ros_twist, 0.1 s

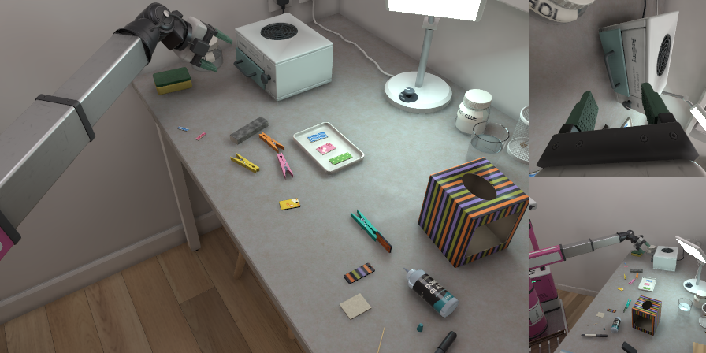R 99 1054 112, 55 55 -63, 44 45 78, 69. Camera 541 66 690, -24 69 -69, 96 28 -6

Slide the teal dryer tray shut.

twist: {linear: {x: -0.024, y: -0.017, z: 0.042}, angular: {x: 0.00, y: 0.00, z: 0.00}}
gripper: {position: 0.094}
